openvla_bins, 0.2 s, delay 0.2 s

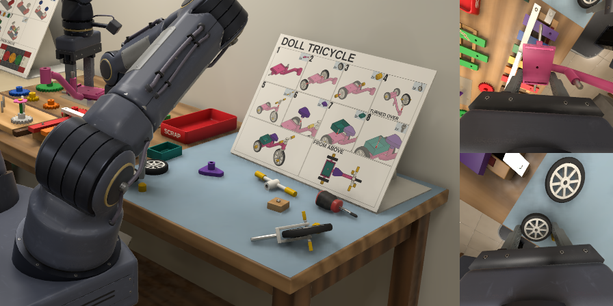R -219 39 1533, -4 93 36, 100 3 1, 63. L -334 -147 1654, -3 93 35, -39 32 -87, 55. Base. Camera 618, 3 -93 -36

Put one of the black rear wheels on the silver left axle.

139 118 124 117 136 169 121 133 130 124 128 128 128 101 128 128 128
